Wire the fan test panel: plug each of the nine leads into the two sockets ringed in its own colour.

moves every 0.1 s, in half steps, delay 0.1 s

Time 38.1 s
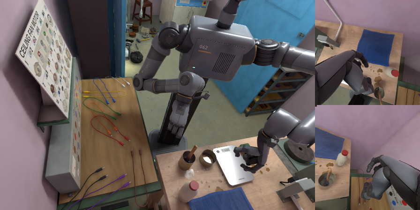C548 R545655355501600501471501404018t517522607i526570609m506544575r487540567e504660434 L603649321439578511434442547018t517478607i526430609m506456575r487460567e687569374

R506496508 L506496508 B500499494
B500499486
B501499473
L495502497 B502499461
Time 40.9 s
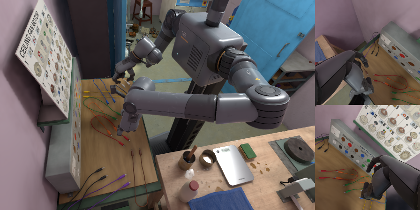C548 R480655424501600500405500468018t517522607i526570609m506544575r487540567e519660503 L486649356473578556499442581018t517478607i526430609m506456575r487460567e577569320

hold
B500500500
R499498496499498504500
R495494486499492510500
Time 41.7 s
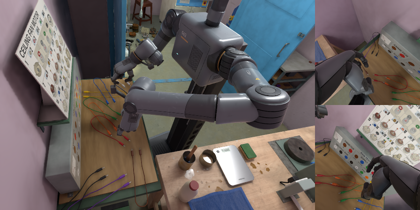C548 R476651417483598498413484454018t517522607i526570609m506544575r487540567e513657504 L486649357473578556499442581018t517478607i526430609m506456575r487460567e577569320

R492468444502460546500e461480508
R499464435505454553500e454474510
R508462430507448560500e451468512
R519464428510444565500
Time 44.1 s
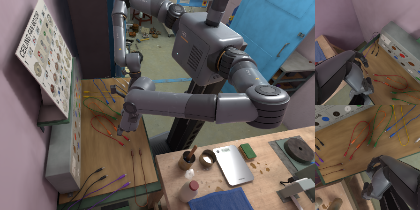C548 R499679418557560444446579529018t517522607i526570609m506544575r487540567e468578506 L486649357473578556499442581018t517478607i526430609m506456575r487460567e577569320

R432488531521466539500e504458493
R439486527518472532500e505464491
R451486522516478525500
R465488515511484520500
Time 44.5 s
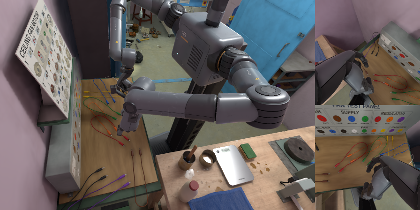C548 R485677425550579465423559524018t517522607i526570609m506544575r487540567e469570505 L486649357473578556499442581018t517478607i526430609m506456575r487460567e577569320

R477492510507492512500
R491496504505496505500
R498498501
hold
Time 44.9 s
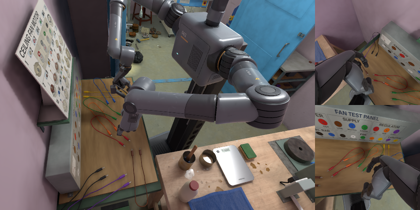C548 R482676427546583470418553522018t517522607i526570609m506544575r487540567e469569505 L486649357473578556499442581018t517478607i526430609m506456575r487460567e577569320

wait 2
R500504500 L500504500
R500514500e500514500 L500514500e500514500
R500528500e502528501 L500528500e502530501
R500540500e501540502 L500540500e502542501
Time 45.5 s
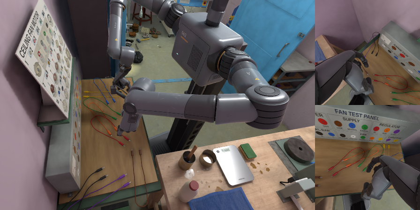C548 R482679427546583470419553522018t517522607i526570609m506544575r487540567e469572505 L486651357473578556499442581018t517478607i526430609m506456575r487460567e577572320

R501548498e498548499 L500548500e500548500
R500554500e497550495 L500554500e498548499
R500552500e499548498 L500552500e498546499
R500548500e500546500 L500546500e500546500
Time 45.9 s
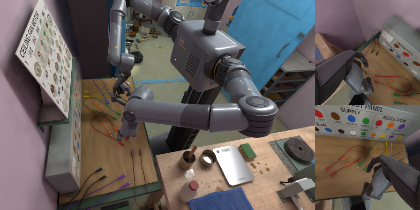C548 R482690427546583470419554522018t517522607i526570609m506544575r487540567e469582504 L486662357473578556499442581018t517478607i526430609m506456575r487460567e577582320

R502544501e500544500 L500544500e500546500
R502542501e499544502 L502544501e500544500
R500540500e499540502 L502540501e500540500
R500540500e500538500 L500538500e500540500
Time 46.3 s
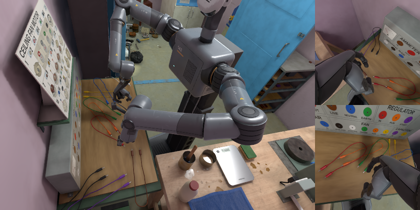C548 R482699427546583470419554522018t517522607i526570609m506544575r487540567e469592504 L486672357473578556499442581018t517478607i526430609m506456575r487460567e577592320

R500538500e501538502 L500536500e500540500
R500530500e504536507 L500530500e502538501
R500516500e504522507 L500516500e504526499
Le502508501
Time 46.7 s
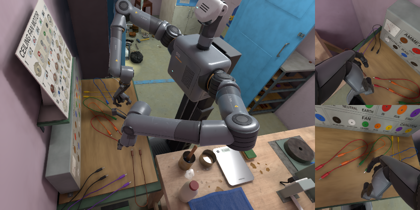C548 R482707427546583470419554522018t517522607i526570609m506544575r487540567e470599505 L486679356473578556499442581018t517478607i526430609m506456575r487460567e577600320

hold
hold
hold
L500502500
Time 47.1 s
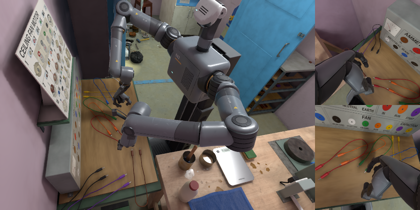C548 R482707427546583470418553522018t517522607i526570609m506544575r487540567e470599505 L486679357473578556499442581018t517478607i526430609m506456575r487460567e577599320

L500500500493506502500
L502494501484514504500
L504486501473524507500
L505482497463532513500
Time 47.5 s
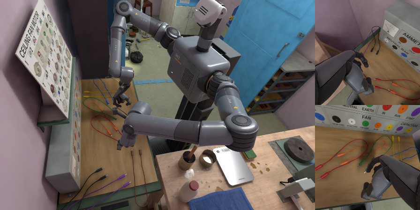C548 R482707427546583470419554522018t517522607i526570609m506544575r487540567e470599505 L486679356476582552507448585018t517478607i526430609m506456575r487460567e577598321

L508482494460536516500
L508484492462540519500
L509488488464542519500
L506494485467542522500
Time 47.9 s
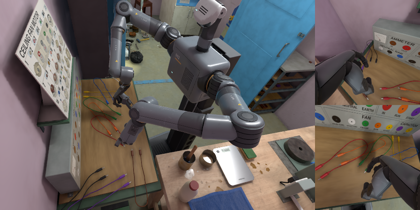C548 R482707427546583470419554522018t517522607i526570609m506544575r487540567e470599505 L488675354476591533537477590018t517478607i526430609m506456575r487460567e583595321

L501504480471544523500
L496514476473546522500
L485526469477548523500
L474540464482550522500
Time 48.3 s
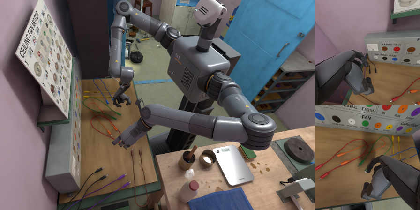C548 R482707427546583470419554522018t517522607i526570609m506544575r487540567e470599505 L487677349470593522567504574018t517478607i526430609m506456575r487460567e591597320

L463558459485552519500e487520494
L452572454488552515500
L444582454491550510500
L441586457495546505500
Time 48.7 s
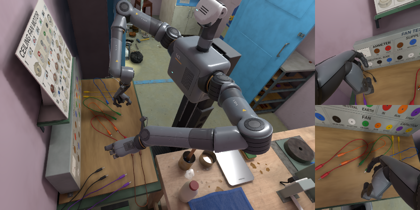C548 R482707427546583470418553522018t517522607i526570609m506544575r487540567e470599505 L479690340468592524588520542018t517478607i526430609m506456575r487460567e583601319

L439586459496544501500
L438584463494542498500
L440586468491544494500
L448588472489548489500
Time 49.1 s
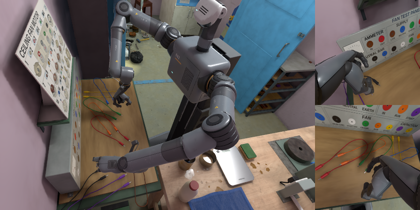C548 R482707427546583470419553522018t517522607i526570609m506544575r487540567e470599505 L466709332477593530597521509018t517478607i526430609m506456575r487460567e554607327

L460574481487546486500
L475552491487536486500
L488526497490522491500
hold
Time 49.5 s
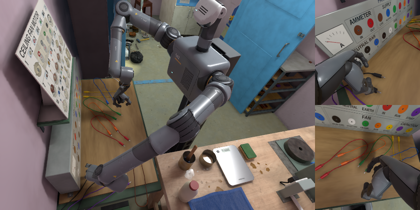C548 R481707427546583470419554522018t517522607i526570609m506544575r487540567e470599505 L459723329496596526597510477018t517478607i526430609m506456575r487460567e538620337

L501500498
hold
hold
L482518512498504499500t501495500i500505500
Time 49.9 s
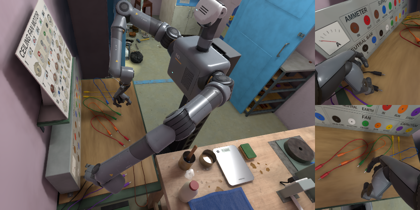C548 R482707427546583470418553522018t517522607i526570609m506544575r487540567e470599505 L459724328497597525596510475018t517478607i526430609m506456575r487460567e538620338

L467534522498508499500
L474538520500508500500t500496500i499505500
L487532509500506500500t500498500i500505500
L498524501i500505500
